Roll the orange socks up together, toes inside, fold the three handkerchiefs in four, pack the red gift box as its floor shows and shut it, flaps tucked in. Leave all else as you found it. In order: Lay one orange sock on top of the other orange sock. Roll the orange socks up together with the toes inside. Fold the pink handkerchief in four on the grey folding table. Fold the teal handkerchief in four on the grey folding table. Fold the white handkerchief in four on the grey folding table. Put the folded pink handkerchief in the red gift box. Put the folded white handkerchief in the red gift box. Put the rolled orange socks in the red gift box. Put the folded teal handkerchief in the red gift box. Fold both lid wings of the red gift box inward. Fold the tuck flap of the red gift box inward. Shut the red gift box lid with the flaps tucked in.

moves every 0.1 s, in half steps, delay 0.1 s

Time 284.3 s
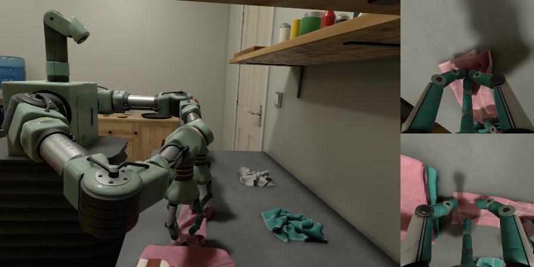C512 R488600418500600500544500590041t500472647i524514647m475514647e461548354 L499603459500600500599500510008t500512646i510494646m490495647e479525524

R492506497500504500500t500504499i495497498m504497498 L485494505
R492506497500504500500t500508498i491495497m509495497 L485494505
R492506497t500500501i501501501m500500501 L484494503498502501500
Rt500497501 L488494503
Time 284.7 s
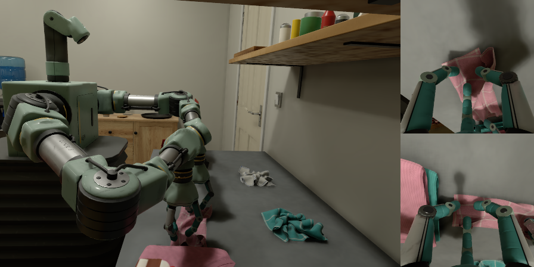C512 R487601417500600500545500589030t500476646i519511646m479512645e460549353 L497603460500600500600500509035t500526646i522487646m478487646e479525525

R496502500
hold
Ri501500500m499501500
hold
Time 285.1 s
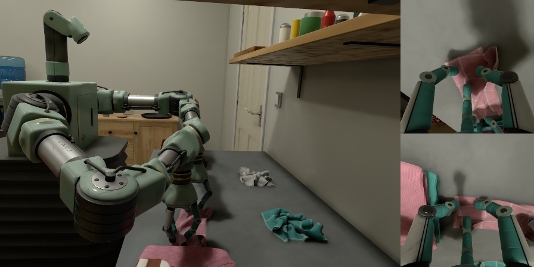C512 R487602417500600500546500589033t500475647i521513647m479512647e460550353 L495602460500600500600500509038t500527646i523486646m477487647e479525526

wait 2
R496498502499502498500 L495498503500506500500
R495500504 L490498502502512499500
R494502505499504498500 L486502502501520497500
R492506506500504500500 L483506501501526497500
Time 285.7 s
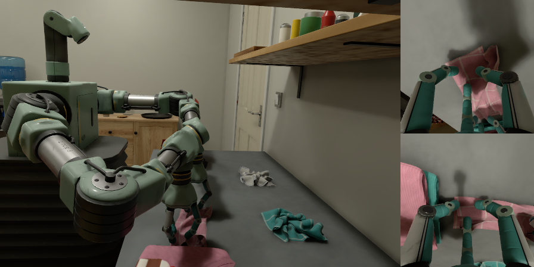C512 R486602417500600500547500588034t500475646i521512647m478513647e460550353 L495602460500600500600500505038t500527646i523486646m477487647e479525526

R492510506500506500500 L483510501499526498500
R494514505500506500500 L485514501500522500500
R495514504 L489514501500514500500
R497512504500504500500 L494512501500508500500
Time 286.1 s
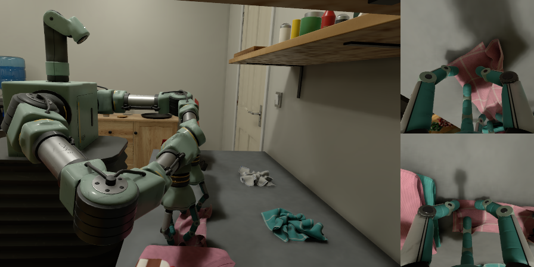C512 R486604418500600500549500587034t500475646i521512647m478513647e459551353 L493604460501600500600499492038t500527646i523486646m477487647e479525526

L496508502
hold
L496500502
hold
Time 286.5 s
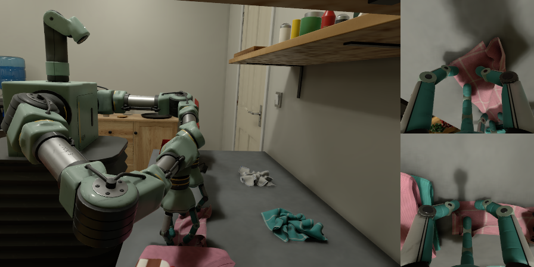C512 R485606418500600500551500586034t500475646i521512647m478513647e459552353 L492606460501600500599499490037t500527646i523486646m477487646e479526526

hold
R496498502
R496500502 L498500501
R498502501 L498502501
R498504501 L498506501
R498506501 L496506502
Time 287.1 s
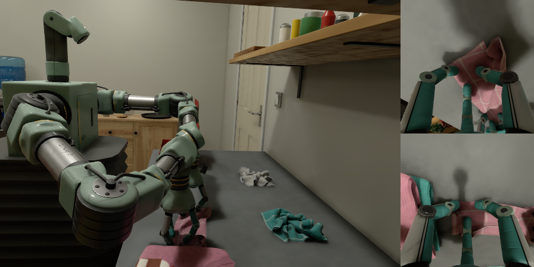C512 R485606418500600500551500586034t500475646i521512647m478512647e459553353 L492606460501600500599499490037t500527646i523486646m477487646e479526526

R498508501
L499506503m499499501
R498506501
Ri501501500 Li500499501
Lm498499501
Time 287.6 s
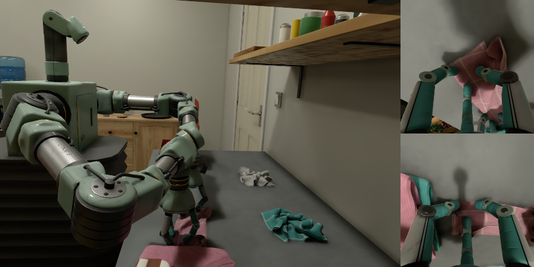C512 R485606418500600500551500586034t500475646i521512646m478512646e459553353 L492606460501600500599499490037t500527646i523487646m477487646e479526525

Rt500501500 Lt500500501
Lm498498501
Ri500501501
Rt500504501i498499501m503499501 Lt500496500i497502501m502501501
Rt500504500i497498500m504498500 Lt500495500m503502501
Rt500505500i496498500m504498500 L496504502t500494500i496503500m504503500
R498504501t500500499i495498500m505497500 Lt500495500i499500500m505503500
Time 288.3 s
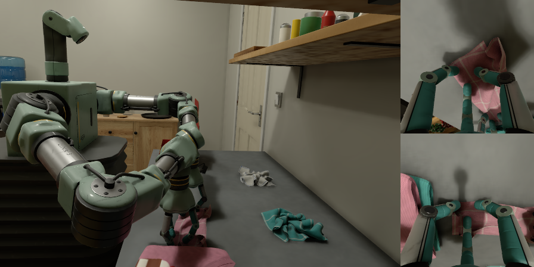C512 R485606418500600500551500586030t500477647i520511647m480512647e459553353 L492606460501600500599500490033t500523647i523487647m478488647e479526525

Ri496498500 Lt500495500i500499500m505503500
Ri496498500m504497500 L499504503t500494500i501499500m505502500
Ri495498500m505498500 Lt500494500m501500500
Ri495498500m505498500 Lt500494500
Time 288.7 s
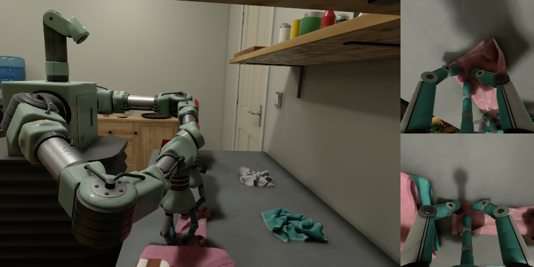C512 R486606418500600500550500586025t500476646i517510647m483509647e459553353 L492606459500600500599500490026t500516647i522488647m481489647e479526525

Ri495497500m505498500 Lt500494500
Ri495497500m505497500 Lt500494500
R497506499i499499500m505497500 Lt500494500
R497506499m505497499 Lt500494500
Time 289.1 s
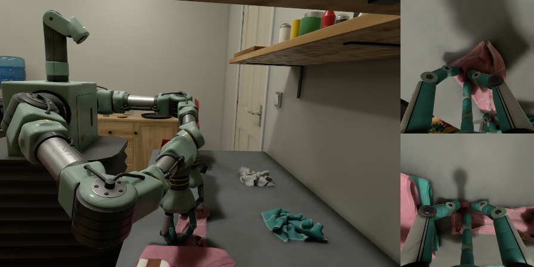C512 R485606418500600500550500586020t500476646i514509647m488507647e459553353 L492606460501600500599499490022t500509647i522487646m481489647e479526526

R497504499t500499500i500500499m505497499 Lt500494500
R497504499m505497499 L497506504t500494500
Rm504498500 Lt500496498i495503499m506504498
Rm504498500 Lt500491494i487508495m514509494
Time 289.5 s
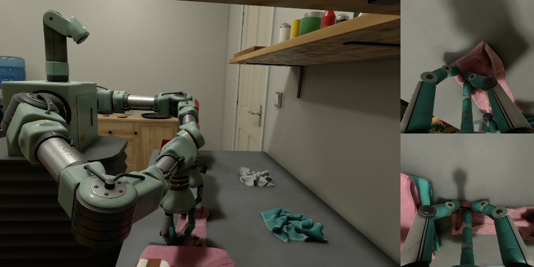C512 R485606418500600500550500586017t500475646i515509647m493504646e459553353 L492606460501600500599499490017t500502647i522487646m481489647e479526526

R497504499i500499500m504498500 L497504504t500487491i480512490m521512489
Rm504497500 L499502503t500488492i482510490m519511489
Rt500502500i497498499m502498499 L499502503i486508492
Rt500507498i490494495m508495494 L497504504
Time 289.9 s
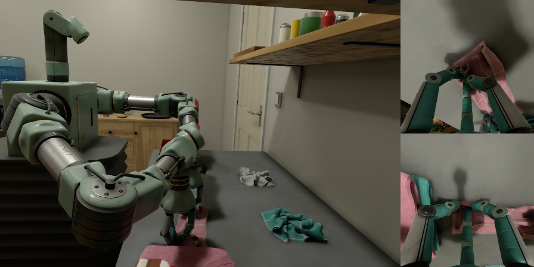C512 R486606418501600500551500586015t500475646i516509647m496502647e459553353 L492607460501600500599499490007t500498644i514492644m486492645e479526526

Rt500512496i484491492m513492490
Rt500512495i484490491m514492490
hold
Ri485492492m513494491
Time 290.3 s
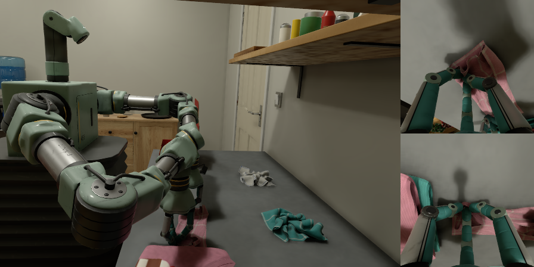C512 R485607418500600500551500586005t500483644i512506645m499499644e459553353 L492607459501600500599499490007t500498644i514492644m486492645e479526526

R496504502 L497506504
hold
hold
R497504499 L497504504
hold
hold
hold
L497506504
hold
hold
L497504504
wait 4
L497506504
hold
hold
L497504504
hold
hold
R496498500 L497498504
R496490500 L497490504
R496478500 L497478504501498502500
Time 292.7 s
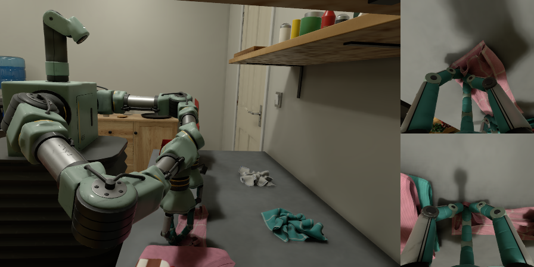C512 R486607418500600500551500586005t500483644i512506645m499499644e459553353 L492607460501600500599499490007t500498644i514492644m486492645e479527525

R496466502 L495464504501496502500
R496454502500498500500 L493454503500494500500
R496448502 L490448502500494500500
R496446502 L487444501500492500500
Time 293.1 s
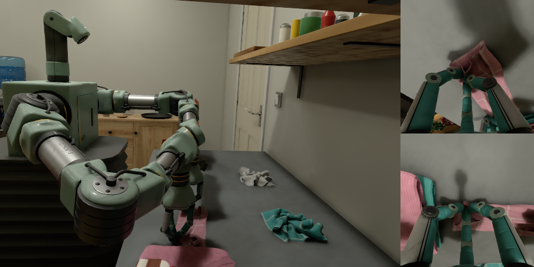C512 R485603418500600500550500586004t500483644i511505645m499499644e460551353 L492603460500600500600500491006t500498644i514492644m486492645e479524526

R496444502500496500500 L486444502500490500500
R496444502 L483444501500488500500
R496446502500496500500 L479446503500488500500
R496446502500496500500 L477446502500488500500
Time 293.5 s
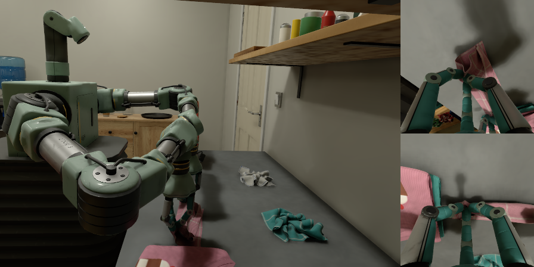C512 R485595418500600500549500587004t500483644i511505645m499499644e461546353 L490595460500600500600500496006t500498644i514492644m486492645e479518527

R496446502 L476446500500488500500
R496446500498496501500 L476448500500490500500
R494446501500496500500 L476446500500490500500
R494446501500496500500 L476446500500492500500
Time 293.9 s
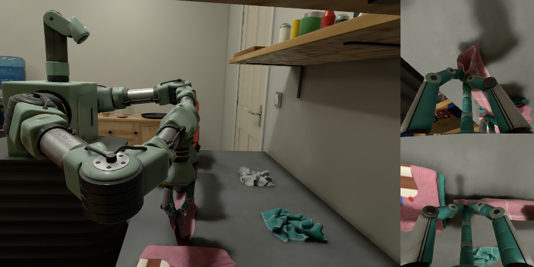C512 R485587418500600500547500588004t500483644i511505645m499499644e462541353 L487587460500600500600500503006t500498644i514492644m486492645e478513528

R495446503500496500500 L477448502500490500500
R495450503499496498500 L477450502500492500500
R495454503500496500500 L478454501500492500500
R495462503 L481462502
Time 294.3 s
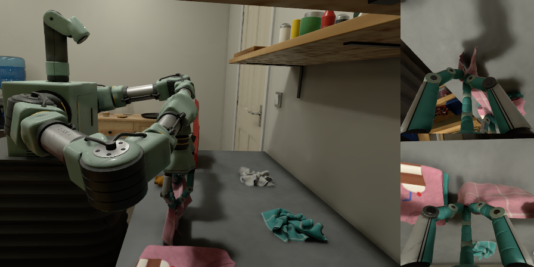C512 R484579418500600500545500589004t500483644i511505645m499498644e463536353 L484579459500600500600500507006t500498644i514492644m486492645e477508528

R495470503498498501500 L485470501
R496480502 L489480501501498502500
hold
hold
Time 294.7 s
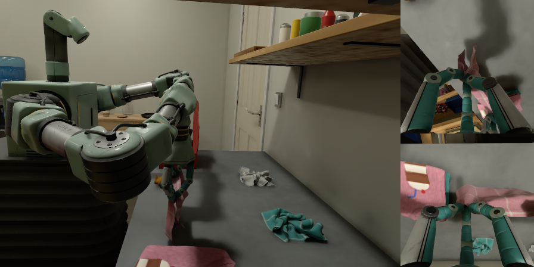C512 R484574418500600500544500590004t500483644i511505645m499498644e464533354 L481574459500600500600500510006t500498644i514492644m486492645e476505529

hold
L497498504
hold
hold
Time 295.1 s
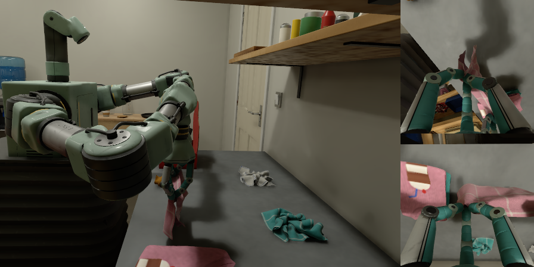C512 R484574418500600499544501590004t500483644i511505645m499498644e464533354 L481573459499600501599501510006t500498644i514492644m486492645e476505528

L497498504499500498500
hold
hold
hold
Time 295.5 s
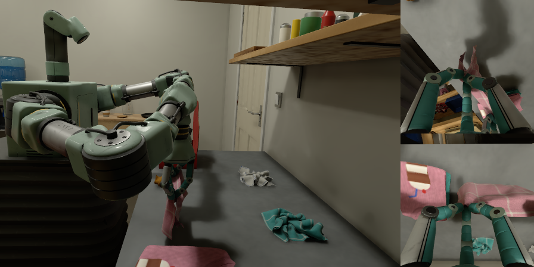C512 R484574418500600499544501590004t500483644i511505645m499498644e464533354 L481574460500600500599500510006t500498644i514492644m486492645e476505529

hold
hold
hold
hold
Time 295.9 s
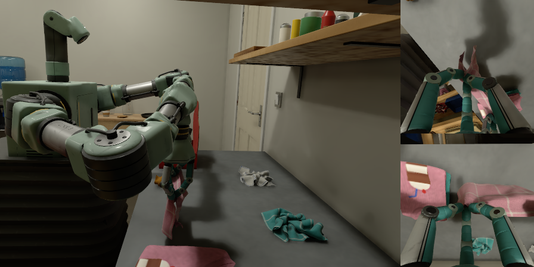C512 R484574418500600499544501590004t500483644i511505645m499498644e464533354 L481574460500600500599500510006t500498644i514492644m486492645e476505529

hold
hold
R494498507 L494498507
R493498514502498499500 L493500514
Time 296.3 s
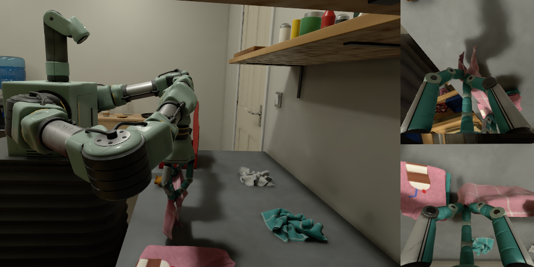C512 R484574418500600499544501590004t500483644i511505645m499498644e464533354 L481574460500600500599500510006t500498644i514492644m486492645e476505529

R492502526 L490504527
R490504536 L490508536
R491510542 L489512543499500498500
R491516546 L492518548
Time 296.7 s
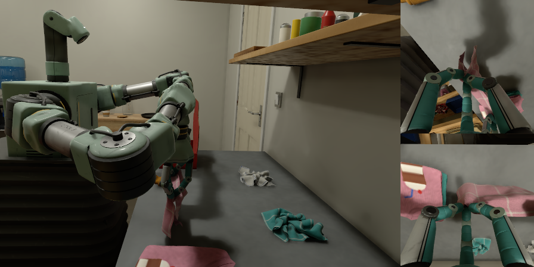C512 R483574421500600500543500590004t500483644i511505645m499498644e466534356 L480575463500600500599500510006t500498644i514492644m486492645e476505532

R495524546501500502500 L493524547498498501500
R501530544500500504500 L501530544500500504500
R511536537499500507500 L511536537500500509500
R518538529499500512500 L519540531499500512500
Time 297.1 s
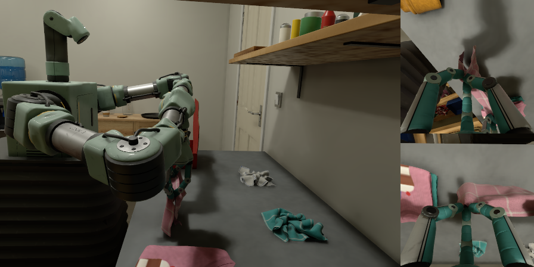C512 R483578428499600500543500590004t500483644i511505645m499498644e470537361 L480579470499600500599501510006t500498644i514492644m486492645e476507539

R525540521500500513500 L526542523498500514500
R533540513500500513500 L532540516498500514500
R536538510500500513500 L536538510498500514500
R538536506498500514500 L538536506500500513500
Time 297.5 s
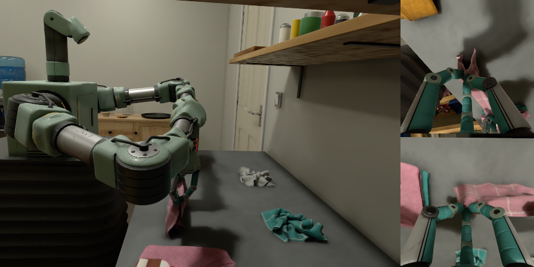C512 R486584431493600500543503590004t500483644i511505645m499498644e472540366 L483584473493600499599507510006t500498644i514492644m486492645e476513542

R540536505498500514500 L540536505500500513500
R543534506498500514500 L542534505500500513500
R545532506500500513500 L545532506498500514500
R545532506500500513500 L545532506498500514500
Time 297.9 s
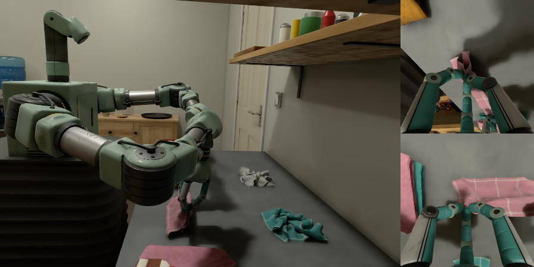C512 R493591432483599499543508590004t500483644i511505645m499498644e474542369 L490591474484599499598516510006t500498644i514492644m486492645e477518540

R545532506498500514500 L545532506499500516500
R546530503499500516500 L544532504499500516500
R546530505499500516500 L546530505499500516500
R548528504499500516500 L546528505499500516500
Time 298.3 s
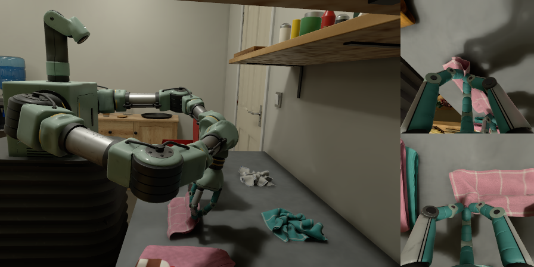C512 R500596433475597498542512590004t500483644i511505645m499498644e476543374 L498596474476597498596525510006t500498644i514492644m486492645e478522536

R546528505499500516500 L547526507497500517500
R546526505498500519500 L546526505498500519500
R544524504499500516500 L545526506500500518500
R542520505499500516500 L542522505499500516500
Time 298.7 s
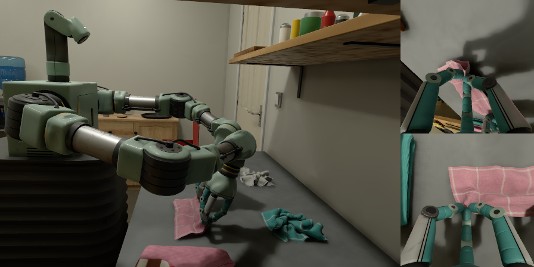C512 R508601433466594498540517590004t500483644i511505645m499498644e480543381 L505601475466594497593534510006t500498644i514492644m486492645e479527529

R535514504499500512500 L535516504499500512500
R526510503498500510500 L526510503498500510500
R514504502
hold
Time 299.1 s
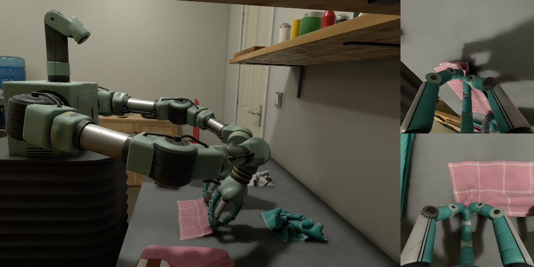C512 R513604434459591497539520590004t500483644i511505645m499498644e482542390 L511604475459591497591541510006t500498644i514492644m486492645e479531518

R501498502
hold
hold
hold
hold
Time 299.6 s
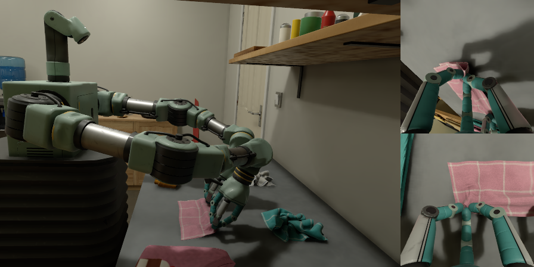C512 R514604434458591497539521590004t500483644i511505645m499498644e483542392 L511604475458591497590542510006t500498644i514492644m486492645e479532516

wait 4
R501498502 L497498504
R503498501501500497500 L500498504501500497500
R510498502500500496500 L506498504501500493500
R514498502500502491500 L511498504500500491500
R519498502499502489500 L515496504501500488500
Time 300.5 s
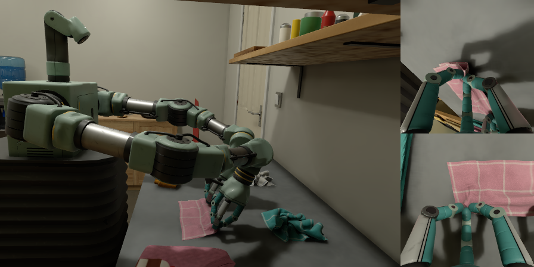C512 R515604434459591497539520590004t500483644i511505645m499498644e483542392 L512604475459591497591541510006t500498644i514492644m486492645e479532515

R519498502501502488500 L518496505501498488500
R521500501501500488500 L518496505501498488500
R519500502501500488500 L515498504501500488500
R516498501500500491500 L512498503500500491500
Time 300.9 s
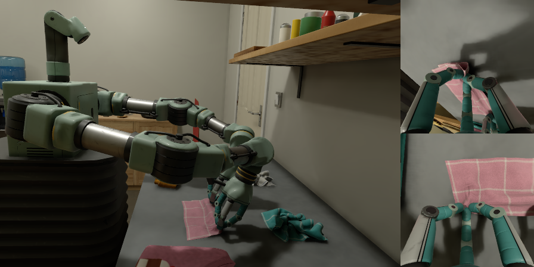C512 R518604434464593498540518590004t500483644i511505645m499498644e483542392 L515604476464593497593536510006t500498644i514492644m486492645e479531516

R512498501500500491500 L508498503501500493500
hold
hold
hold
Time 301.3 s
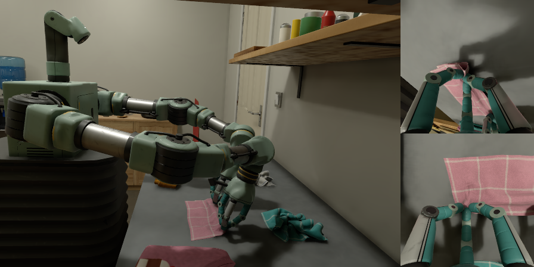C512 R521604434469595498541516590005t500483644i511505645m499498644e483542392 L518604476469595498594531510006t500498644i514492644m486492645e479531516

hold
R499496503501500497500 L497496504500500496500m517510490
R499494503500500496500t500503499i491496495m506499496 L497496504499500494500t500497496i490505495m512507493
R499492503500500491500t500497501i501502499m491507501 L499494503500500491500t500511501i498501500m503502499
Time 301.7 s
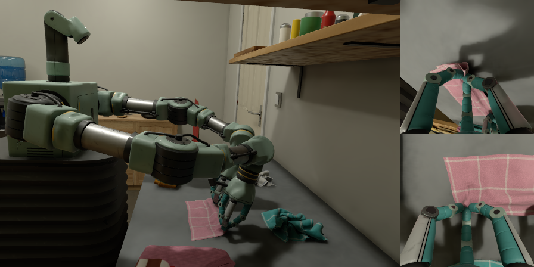C512 R521604434470595498542515590005t500483644i511505645m499498644e483542392 L518604476470595498595530510006t500498644i514492644m486492645e479531516

R496492502500500491500t500493503i509506501m481513503 L498494501500500491500t500517502i504497503m496498502
Rt500493503i511506502m480514503 Lt500521503i505495503m495496502
R496496502500500496500i509505502m486509502 L496494500500500496500m494496502
Rm494504501 Lt500507501i502499501
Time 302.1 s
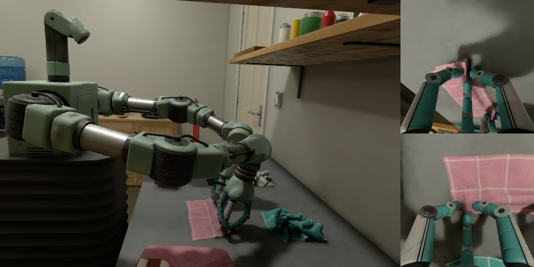C512 R521604434473596498542513590027t500477647i519511646m482510646e483542390 L519604476474596498596526511021t500517646i517490646m483491646e479530518

Ri501501500
hold
hold
R498492501501500497500 L496492502500500496500t500502500i503499500m498499500
R498486501499500494500 L499488503499500494500
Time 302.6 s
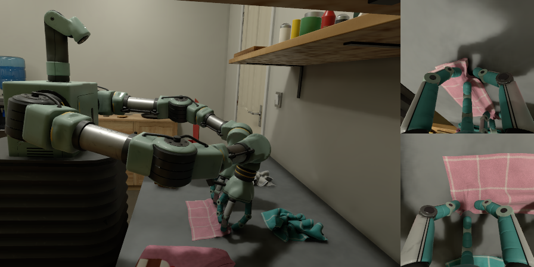C512 R522604434474597498542513590032t500476647i521512647m479512647e482542390 L519604476474597498596526511027t500522647i518490647m481489647e479529519

R499478503501500488500 L499480503500502487500t500502500m498499500
R499472503500500482500 L499474503500502482500i501499500
R497466504502500477500 L498468501502500477500
R495464504502500471500 L498466501502500471500
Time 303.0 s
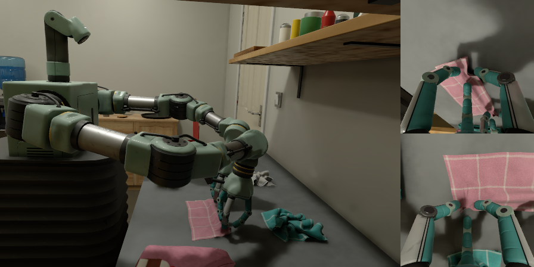C512 R522601434480598499543510590032t500476647i521512647m479512647e482542387 L519601476481598499598519510031t500524647i521488647m479488647e479527522

R495472503502500466500 L495472498502500466500
R493480503502500462500 L492480497502500462500
R487490501503500459500 L486490498503500459500
R481492502503500459500 L480494496503500459500
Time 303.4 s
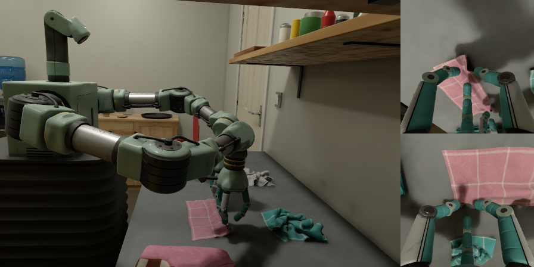C512 R522598435498600499544501590032t500476647i521512647m479512647e479542381 L519598475499600500599501510032t500524647i521488647m479488647e479521529

R474496501503500459500 L475496494503500459500
R470496503503500459500 L471498494501500460500
R468498502504500461500 L468498493502500462500
R468498502504500465500 L466498494501500464500
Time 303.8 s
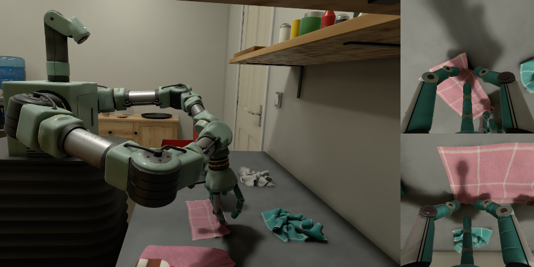C512 R520597435518598501543492590032t500476647i521512647m479512647e475545373 L517597475518598502598482510032t500524647i521488647m479488647e478518535

R470498501503500470500 L469498495502500471500
R476498500502500477500 L475498494501500478500
R483498501 L483498497
L491498500498500492500
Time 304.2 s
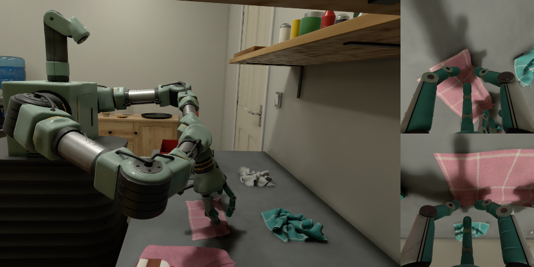C512 R516597435536593502541482590032t500476647i521512647m479512647e472548368 L513597473536593503593464510032t500524647i521488647m479488647e477516536

hold
hold
hold
hold
